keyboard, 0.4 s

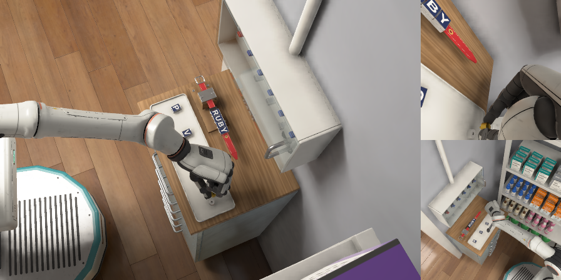R 61 1303 320, 9 86 -50, 99 -4 11, 0, tips 20 51 176, 23 80 178, 9 63 89, -14 60 80, -31 59 72. Base. Camera 1361, 4 94 34, 100 -4 0

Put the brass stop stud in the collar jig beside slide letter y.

> a10 r26 w67 q8
